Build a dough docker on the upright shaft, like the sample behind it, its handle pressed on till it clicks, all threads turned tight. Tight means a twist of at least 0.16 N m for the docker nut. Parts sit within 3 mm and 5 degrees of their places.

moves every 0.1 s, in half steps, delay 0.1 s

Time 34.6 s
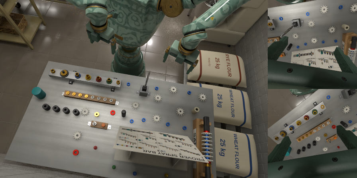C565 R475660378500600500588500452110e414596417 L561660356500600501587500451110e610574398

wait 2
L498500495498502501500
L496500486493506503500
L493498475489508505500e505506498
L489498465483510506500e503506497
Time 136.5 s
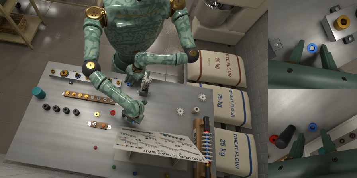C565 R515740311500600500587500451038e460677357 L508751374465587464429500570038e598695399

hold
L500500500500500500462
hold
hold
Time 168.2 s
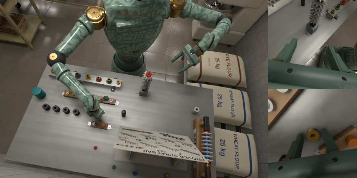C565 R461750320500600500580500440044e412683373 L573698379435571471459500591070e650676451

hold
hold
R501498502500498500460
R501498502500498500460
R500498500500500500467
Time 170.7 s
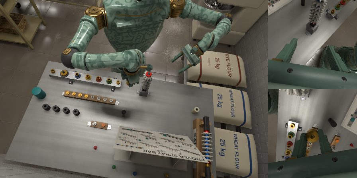C565 R510691349499600499535499406027e442659359 L573698379435571471459500591070e650676451

R566432541500522500500e564444506
R565444537500520500500
R559462529499514498500
R550484519499508498500
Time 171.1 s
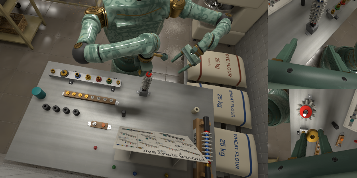C565 R525677358499600499520499402027e457648360 L573698379435571471459500591070e650676451

R541500513
R527506507500502500500
R513504505
R503500501
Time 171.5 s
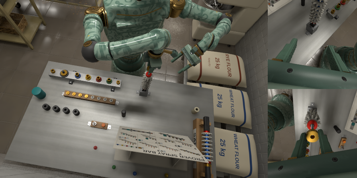C565 R534676361499600499516499401027e466646361 L573698379435571471459500591070e650676451

hold
hold
hold
hold
R499504503
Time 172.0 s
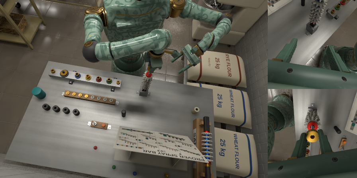C565 R534676361500600499516499401027e466647361 L573698379435571471459500591070e650676451

R501508502
R500508500
R500508500
R499510503
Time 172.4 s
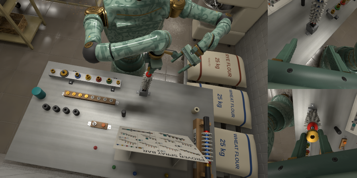C565 R534678361500600499516499401027e466648361 L573698379435571471459500591070e650676451

R499510503
R499510503
R500510500
R500508500
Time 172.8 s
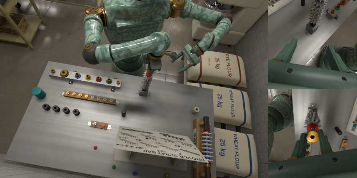C565 R534680361500600499516499401027e466650360 L573698379435571471459500591070e650676451

R499508503
R499510503
R500510500
R500510500
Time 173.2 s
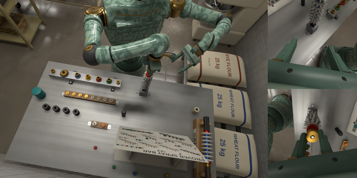C565 R534683361500600499516499401027e466651360 L573698379435571471459500591070e650676451

R499510503
R499508503
R498508501
R500510500
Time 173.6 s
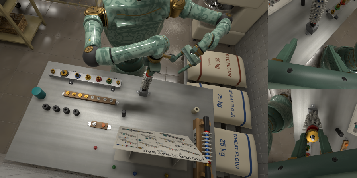C565 R534685361500600499516499401027e466653359 L573698379435571471459500591070e650676451

R500510500
R498498501
R500498500
hold
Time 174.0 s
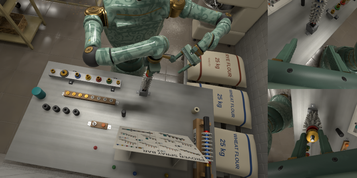C565 R534686361500600499516499401027e465653359 L573698379435571471459500591070e650676451

hold
hold
hold
R498498501499524498500
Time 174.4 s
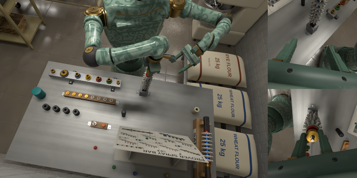C565 R534686361500600499516499401027e466653359 L573698379435571471459500591070e650676451

R498498501499552498500
R500498500497576499500e502504499
R501498502497590499500e504500500
R501498502497596499500e504500500
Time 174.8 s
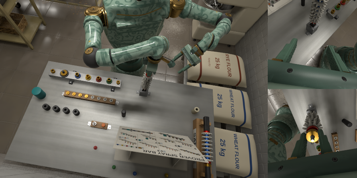C565 R534686361500600500473500404027e466655359 L573698379435571471459500591070e650676451

R500498500497598499500e498496501
R498500501497598499500
R498500501498598501500e500500500
R500498500498598501500e503496501
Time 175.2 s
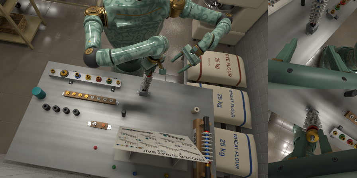C565 R534686361500600499415500447027e466655359 L573698379435571471459500591070e650676451

R501498502498598501500e501492502
R499500503498598501500e501492502
R498500501498598501500e498496501
R498500501498600501500
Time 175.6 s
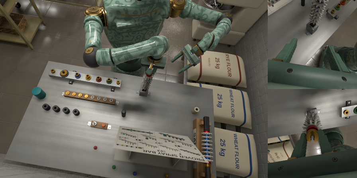C565 R534686361500600499402500518027e466654359 L573698379435571471459500591070e650676451

R498500501498600501500e504500500
R499500503498598501500e503496501
R499500503500594500500e498496501
R498500501500582500500
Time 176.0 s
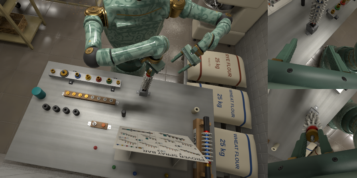C565 R534686361499600499440501580027e466654359 L573698379435571471459500591070e650676451

R500500500500564500514
R501500502500536500500
Re503494501
hold
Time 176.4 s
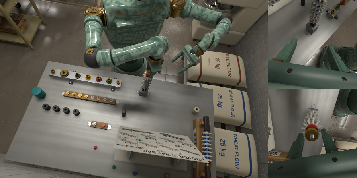C565 R534686361499600499475501597041e466655359 L573698379435571471459500591070e650676451

R498498501500496500500
R498498501500472500500
R498498501503444501500
R498498501503418501500
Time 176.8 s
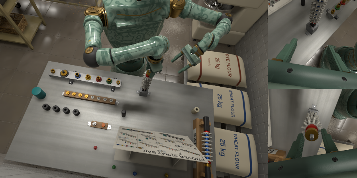C565 R534686361499600499461500592041e466654359 L573698379435571471459500591070e650676451

R500498500500400500500
R500498500500392500500
R498500501502390499500
R498500501502390499500
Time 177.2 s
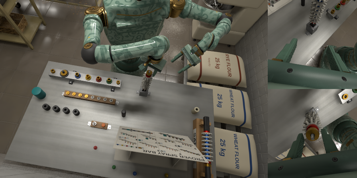C565 R534686361499600499413499550041e465649360 L573698379435571471459500591070e650676451

R500498500500390500500
R501498502500390500500e495486504
R501498502500390500500
R498498501502390499500
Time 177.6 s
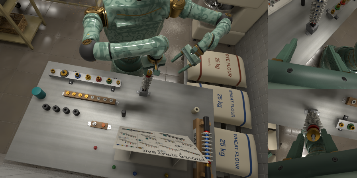C565 R534686361500600499408499460041e463645361 L573698379435571471459500591070e650676451

R498498501503390501500
R500500500501390502500
R501498502500390500500
R499498503502390499500
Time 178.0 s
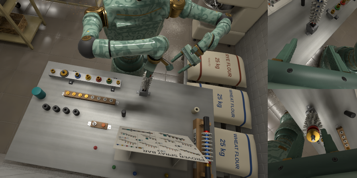C565 R534686361499600499468499405041e463641363 L573698379435571471459500591070e650676451

R498498501502390499500e495494502
R500500500500390500500
R500500500500390500500
R501498502500390500500
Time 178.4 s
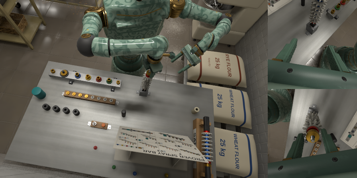C565 R534686361500600499548499413041e462639363 L573698379435571471459500591070e650677451

R499498503503392501500
R498498501503408501500
R498498501500430500500
R500498500500460500500
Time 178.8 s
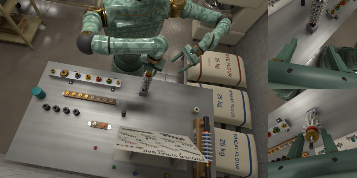C565 R534686361500600500595500468041e462637365 L573698379435571471459500591070e650677451

hold
hold
R498500501500502500460
hold
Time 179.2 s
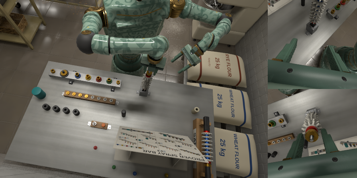C565 R534686361500600500598500479041e462636365 L573698379435571471459500591070e650677451

hold
R501500502
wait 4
R500500500500526500500
R500500500499556498500
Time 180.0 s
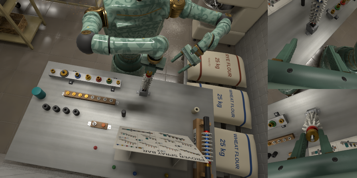C565 R534686361500600500598500478029e462636365 L573698379435571471459500591070e650677451

R500500500497580499500
R498500501497596499500e501514493
R501500502499604498500
R501500502499606498500
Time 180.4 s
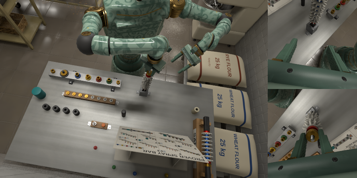C565 R534686361500600499571500430029e462638364 L573698379435571471459500591070e650676451

R500500500498606501500
R500500500498606501500
R498500501499606498500
R499500503499606498500
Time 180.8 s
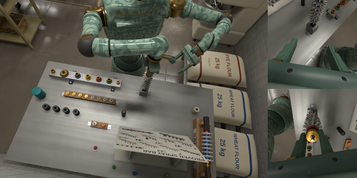C565 R534686361500600499499499400029e463640363 L573698379435571471459500591070e650676451

R499500503498606501500
R501500502498606501500e506516493
R501500502498606501500
R498500501497606499500
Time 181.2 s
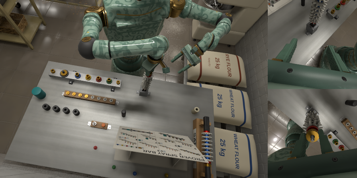C565 R534686361500600499428499431029e463643362 L573698379435571471459500591070e650676451

R498500501497606499500
R499500503500606500500
R501500502500604500500
R501500502498604501500e508524494
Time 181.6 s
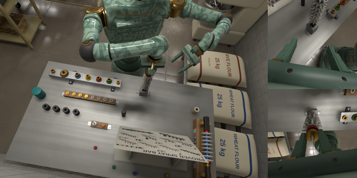C565 R534686361500600499400500494029e463646361 L573698379435571471459500591070e650676451

R499500503498606501500
R499500503500604500500
R501500502500588500500
R500500500500568500513
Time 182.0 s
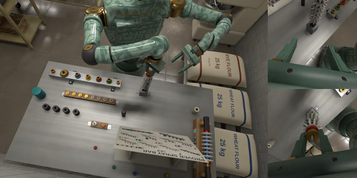C565 R534686361499600499432500573029e465651360 L573698379435571471459500591070e649676451

R498500501500538500500
R498500501500512500500
hold
R501500502500494500500
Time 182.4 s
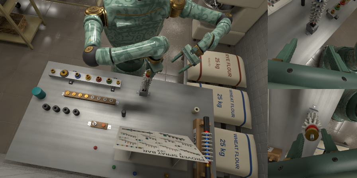C565 R534686361499600499459500591042e465653359 L573698379435571471459500591070e650676451

R501500502500472500500
R498498501500444500500
R498498501500418500500
R500498500502400499500
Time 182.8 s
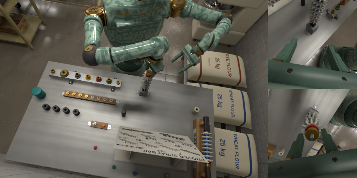C565 R534686361499600499440500580042e465651360 L573698379435571471459500591070e650676451

R500498500503392501500
R500500500500390500500
R501500502500390500500e497488503
R498498501500390500500
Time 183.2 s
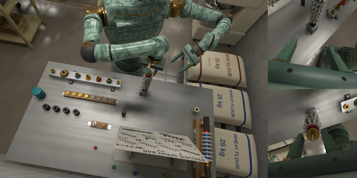C565 R534686361499600500403499525042e464647361 L573698379435571471459500591070e649676451

R498498501502390499500
R498498501502390499500
R501498502500390500500
R501498502500390500500
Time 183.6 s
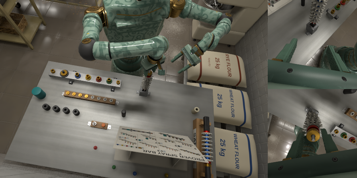C565 R534686361500600499423499437042e463644362 L573698379435571471459500591070e650676451

R500498500501388502500
R498500501501390502500
R499498503502390499500
R498498501502390499500e495494502
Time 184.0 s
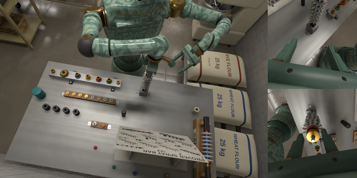C565 R534686361499600499485499401042e463640363 L573698379435571471459500591070e650676451

R500498500502390499500
R500500500500390500500
R501498502500390500500
R499498503501392502500
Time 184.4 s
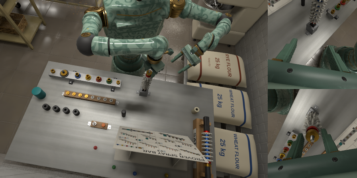C565 R534686361500600500571499429042e462638364 L573698379435571471459500591070e650676451

R498500501501408502500
R500500500500430500500
R500498500502460499500
hold
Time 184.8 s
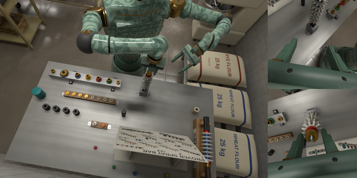C565 R534686361500600500599500490042e462636365 L573698379435571471459500591070e650676451

hold
R499500503498502501460
hold
R498500501500500500500
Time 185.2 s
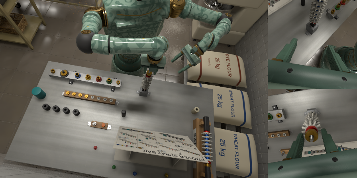C565 R534686361500600500600500496031e462636365 L573698379435571471459500591070e650676451

R500500500
hold
hold
hold
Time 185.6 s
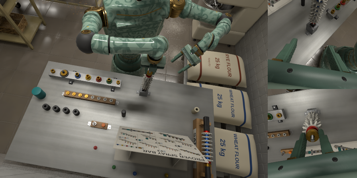C565 R534686361500600500600500496029e462636365 L573698379435571471459500591070e650676451

hold
R498500501500528500500
R498500501500558500500
R500500500500584500500e498512495
R501500502500602500500
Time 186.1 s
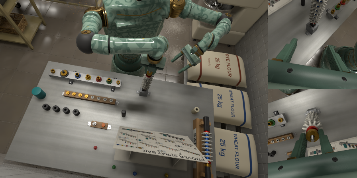C565 R534686361500600500597500475029e462636365 L573698379435571471459500591070e650676451

R501500502498608501500
R499500503497610499500
R498500501497610499500
R498500501500610500500
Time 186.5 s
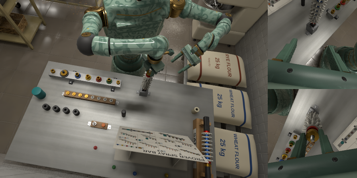C565 R534686361500600499550499413029e462638364 L573698379435571471459500591070e650676451

R500500500500610500500e501518493
R501500502498610501500
R501500502498610501500
R499500503497610499500
